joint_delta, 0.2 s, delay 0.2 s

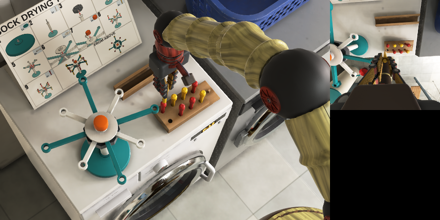R joints 19 16 39 81 0 45 -4, 592 -189 257, 0 0 -100, -25 -97 0, 16. Torso joints 411. Base. Camera 253 343 1496, 22 -35 -91, -78 -62 5

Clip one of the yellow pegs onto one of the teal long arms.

R443510458461501572557495 B500500500
